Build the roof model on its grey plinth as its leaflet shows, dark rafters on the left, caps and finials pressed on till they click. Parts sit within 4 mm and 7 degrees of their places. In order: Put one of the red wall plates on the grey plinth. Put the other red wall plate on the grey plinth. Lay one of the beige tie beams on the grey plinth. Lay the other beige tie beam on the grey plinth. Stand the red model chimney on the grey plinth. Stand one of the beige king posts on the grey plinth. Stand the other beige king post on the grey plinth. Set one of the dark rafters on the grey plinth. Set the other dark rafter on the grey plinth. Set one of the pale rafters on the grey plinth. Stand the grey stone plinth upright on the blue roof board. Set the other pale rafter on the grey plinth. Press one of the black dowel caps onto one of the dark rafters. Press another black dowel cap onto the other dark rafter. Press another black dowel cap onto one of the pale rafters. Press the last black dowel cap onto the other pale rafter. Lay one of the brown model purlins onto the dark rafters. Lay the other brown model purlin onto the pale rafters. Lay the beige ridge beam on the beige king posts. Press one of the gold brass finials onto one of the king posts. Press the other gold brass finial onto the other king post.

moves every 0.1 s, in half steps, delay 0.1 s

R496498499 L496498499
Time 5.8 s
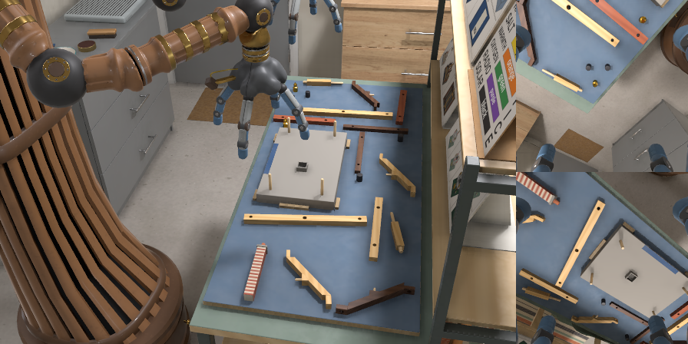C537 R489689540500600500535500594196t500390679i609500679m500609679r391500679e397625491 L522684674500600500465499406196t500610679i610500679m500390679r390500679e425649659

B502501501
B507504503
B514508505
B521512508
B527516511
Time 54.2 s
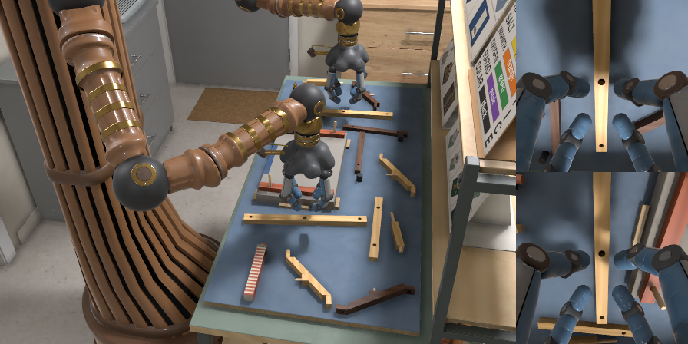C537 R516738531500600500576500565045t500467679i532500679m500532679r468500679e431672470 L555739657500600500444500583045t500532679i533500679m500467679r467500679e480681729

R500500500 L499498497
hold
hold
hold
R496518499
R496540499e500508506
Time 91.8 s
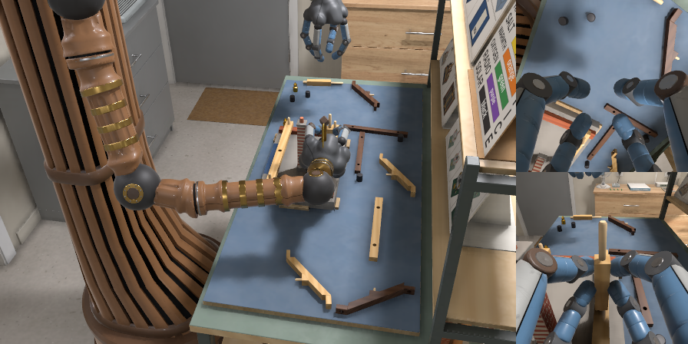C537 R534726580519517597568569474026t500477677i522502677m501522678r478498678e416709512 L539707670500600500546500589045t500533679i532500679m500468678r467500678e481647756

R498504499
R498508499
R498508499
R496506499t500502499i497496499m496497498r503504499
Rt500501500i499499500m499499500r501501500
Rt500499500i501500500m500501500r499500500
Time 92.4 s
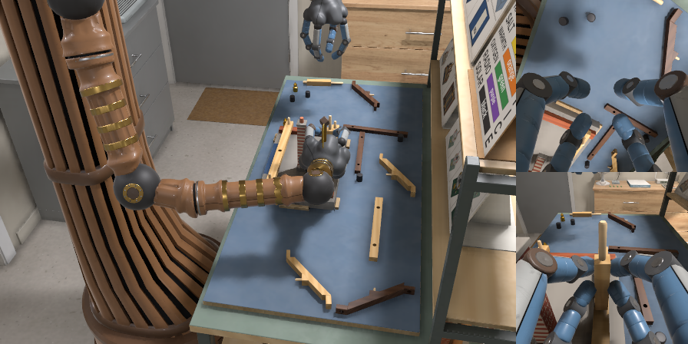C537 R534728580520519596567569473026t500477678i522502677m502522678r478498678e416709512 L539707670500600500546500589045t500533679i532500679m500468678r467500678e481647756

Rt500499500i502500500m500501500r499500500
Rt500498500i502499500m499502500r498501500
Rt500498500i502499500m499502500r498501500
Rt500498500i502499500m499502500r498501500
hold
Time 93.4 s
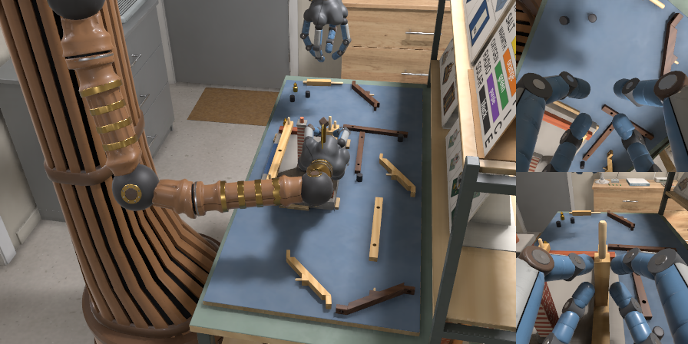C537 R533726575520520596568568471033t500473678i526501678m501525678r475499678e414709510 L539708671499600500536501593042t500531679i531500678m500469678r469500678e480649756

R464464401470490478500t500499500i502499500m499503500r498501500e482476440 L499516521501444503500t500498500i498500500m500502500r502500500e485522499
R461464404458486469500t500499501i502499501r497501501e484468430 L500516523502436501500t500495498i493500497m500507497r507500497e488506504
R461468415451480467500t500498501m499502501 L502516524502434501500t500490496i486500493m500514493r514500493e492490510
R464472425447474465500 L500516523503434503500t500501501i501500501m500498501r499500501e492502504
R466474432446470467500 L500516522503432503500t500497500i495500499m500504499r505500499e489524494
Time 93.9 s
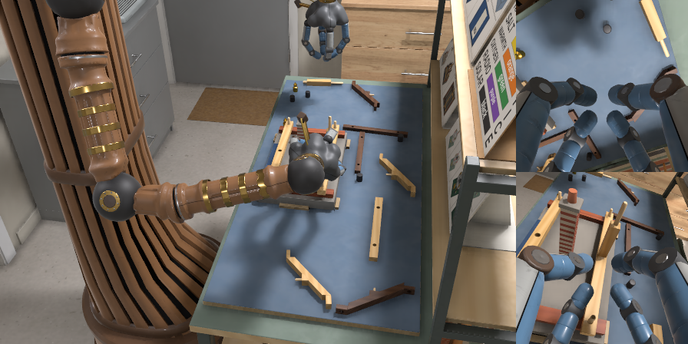C537 R524719550517551584587533462038t500472679i528501679m500529679r472500679e409700493 L539713678497600500478499598020t500521675i517500673m500482672r482500673e476651758

R467474434445468469500 L501516520503432503500t500508504i512500506m500489506r489500506e489524494
R466476436447466471500 L499514519504434501500m500493504e496496505
R467478439449462477500 L499512519504434501500t500505502e498492506
R467476441450458479500 L499512519504434501500e494510498
R469478441449456483500 L502514518504434501500
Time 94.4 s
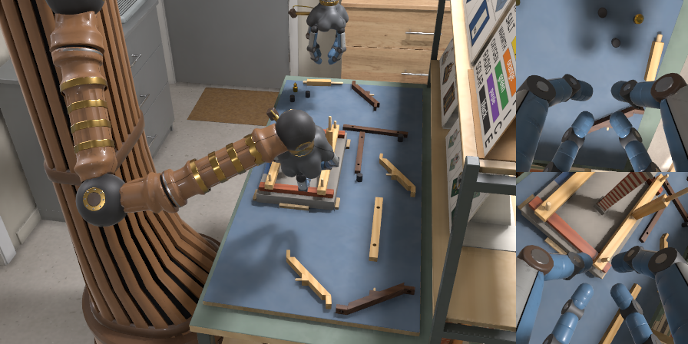C537 R515714532511582555599494488038t500471679i528501679m500529679r472500679e409685473 L540717683494600500424495565037t500529679i528500678m500472679r472500678e472653758

R469478441450454485500 L502514518506434502500e497510497
R466478438450452490500 L500514517506432502500e501492503
R463478433453452495500 L499512519506432502500e497502501
R464478431455454500500 L499512519506434502500e492522493
R463480433459456502500 L500512517506434502500e496508499
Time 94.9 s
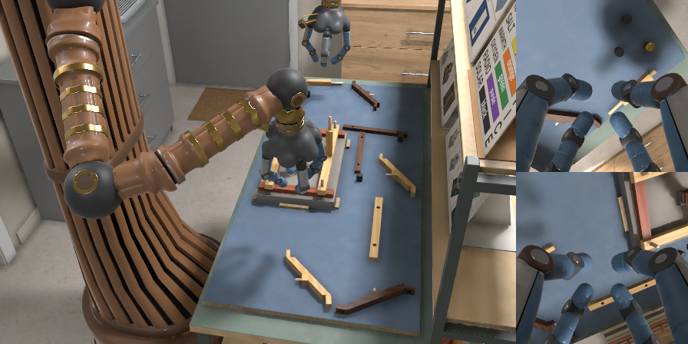C537 R507710515504598521594489532038t500471679i528500679m500529679r472500679e411668460 L541721688492600501401492513038t500529679i529500679m500472679r472500678e471655758

R470482444469466503500e507418458 L500512517506434500500e500490504
R478488457480478503500e506418462 L500512517506434500500e498502499
R488492476490490503500e507446477 L500512517506434500500e493522491
L499514519507434503500e493524489
L501512520508434501500e502496501
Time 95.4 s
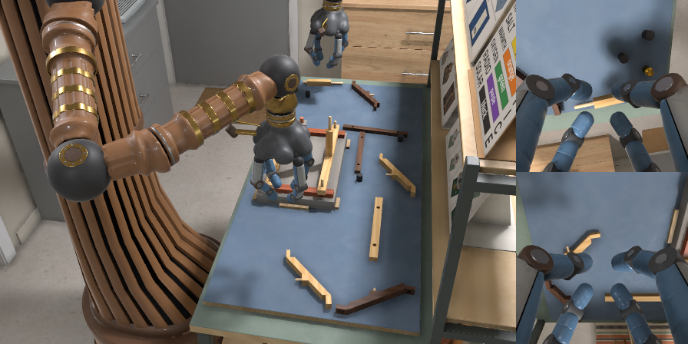C537 R502706503500600500584500554038t500471679i528500679m500529679r472500679e412648450 L541725693489599501417491446038t500529679i529500679m500472679r472500678e468659757

R497500501 L501512520508434501500e503494503
L501512520508434501500e498512495
L500514517508434501500e495520492
L499514519510434502500e502496501
L499516521510434502500e501494503
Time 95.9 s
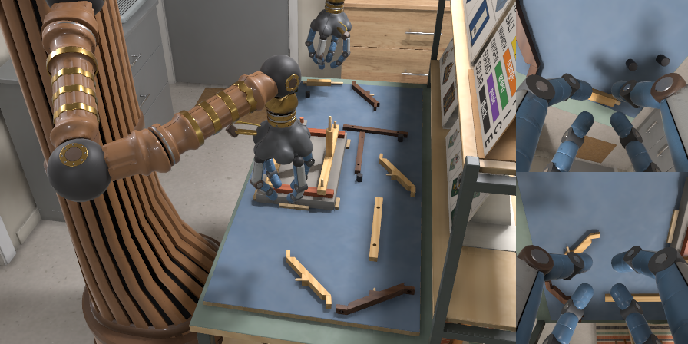C537 R501707503500600500585500553038t500471679i528500679m500529679r472500679e412649450 L542729698486599502466497406038t500529679i529500679m500472679r472500678e467660758

L501514520511434500500e496512494
L501516520511434500500e492526488
L500516523511434500500e490528488
L500516523510434502500e490530486
L502518524510438502500e493528485
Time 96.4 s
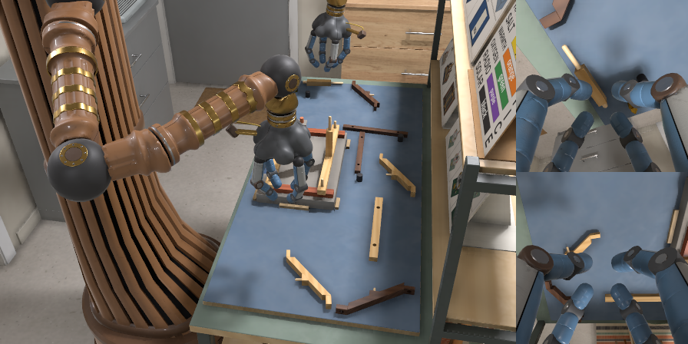C537 R502707503500600500585500553038t500471679i528500679m500529679r472500679e412649450 L542734704484599502528506404038t500529679i529500679m500472679r472500678e463666756

L502518524511444500500e492524486
L499514519509458499500e495518490
L498508512506474500500
L500504506504486500500
L499500502
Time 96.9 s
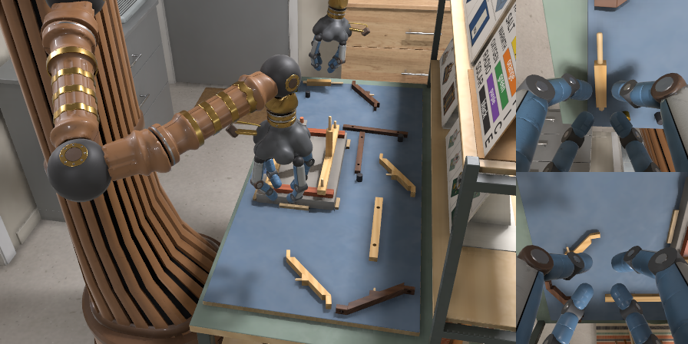C537 R502707503500600500585500553038t500471679i528500679m500529679r472500679e412649450 L543738709483598502559512420038t500529679i529500679m500472679r472500678e462670753

hold
hold
L496518500
L496540500
L498556499e499516487
L498558499e500514487
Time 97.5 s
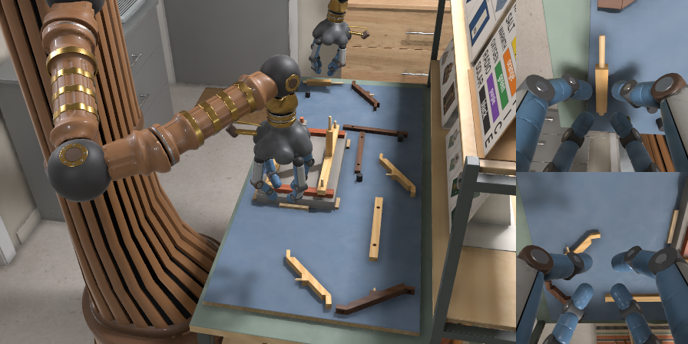C537 R501707503500600500585500553038t500471679i528500679m500529679r472500679e412649450 L543744709483598503559513421038t500529679i529500679m500472679r472500678e461673752

L498546499
L497532501
L497514501
hold
Lt500496500i496500500m500505500r504500500
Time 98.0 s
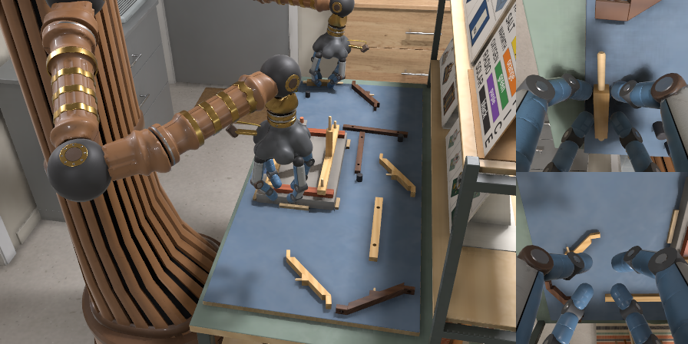C537 R501707503500600500585500553038t500471679i528500679m500529679r472500679e412649450 L543753709483598503559512420037t500528678i529500679m500472679r472500678e460675750

hold
Li495500500m500505500r504500500
Lt500496500i495500500m500505500r505500500
Lt500496500i495500500m500500499r499500500
Lt500499500i498501499m500504498r503500499
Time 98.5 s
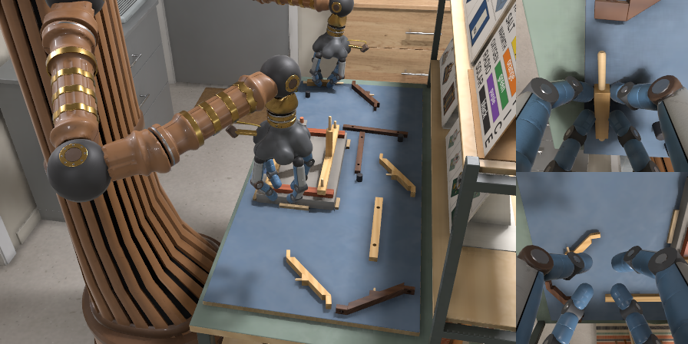C537 R502707503500600500585500553038t500471679i528500679m500529679r472500679e412649450 L543753708483599502559512420030t500525679i524499679m500476680r475500679e460675750

Lt500497497i494501496m499508495r507500496
Lt500495497i492501495m499510496r510499495
Li493501496m499508497
Lt500496498i495502497m498506498r507497497
Li495504498m496505498
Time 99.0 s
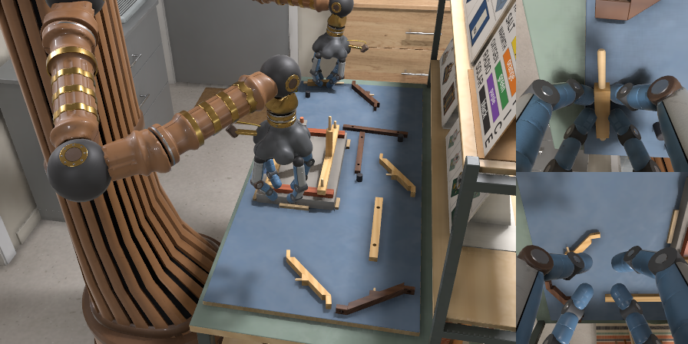C537 R502707503500600500585500553038t500471679i528500679m500529679r472500679e412649450 L543753709483599502559512420025t500524678i522498677m502479678r478502677e460675750

hold
hold
R513512483500494500500t500501500 L496474499
R529526462500488500500 L496444494498502499500e508482512
R548542439500480500500 L491414478489510502500t500496498i495505498m495505498r506495497e509476516
R562552425500472500500 L484400458480520503500e508476514
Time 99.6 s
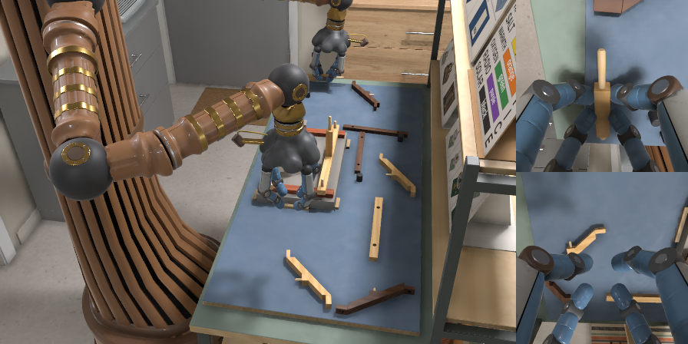C537 R508712496499600500579500561037t500472679i528500679m500529679r472500679e414648450 L542742707483598500557510418025t500524678i522498677m502479678r478502678e460672752

R570558417499466497500 L478398440469528503500e508470518
R571560413499462497500 L472404427461534502500i496506498m495505497e510460525
R571560413499462497500 L465418416455540500500e507456528
R573560414499462497500 L460432406449542498500e501476515
R569558419497466497500 L459452397446542495500e488518493
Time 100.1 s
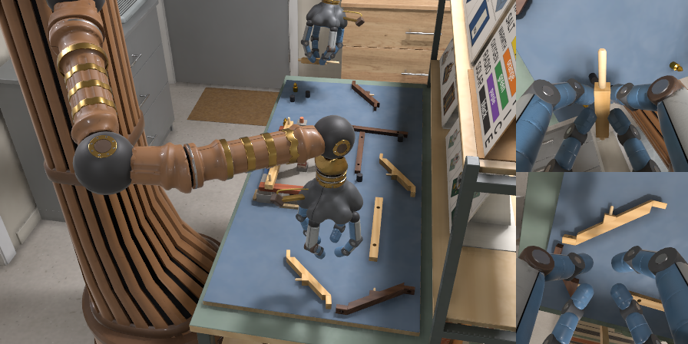C537 R528729473498600501554500584037t500472679i528500679m500529679r472500679e427646453 L534719685479594472527478406025t500524678i522499678m502479678r478502678e460663759

R562552427497472497500 L459470393444540490500e478552474
R546538445497480497500 L459486393444538485500t500495498m494505498r506494497e469568463
R531524463498488495500 L456496394445538482500e464576454
R513510482 L456502394445536477500e458582446
L456504394443532474500e455584438
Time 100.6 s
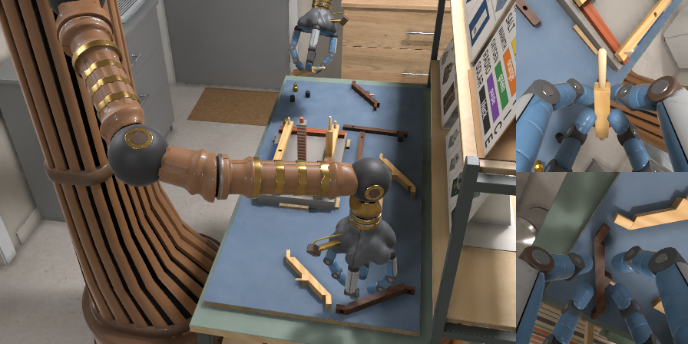C537 R540739459499600501539499592037t500472679i528500679m500529679r472500679e437647457 L523714655475575438487434426025t500524678i522499678m502479678r478501678e451681749

L456504394445528471500e451582430
R498496499498500499500 L457504392445526469500e448580423
L457506388446522467500e444576415
L456508383447518465500e447566418
L454510382450514462500e465534457
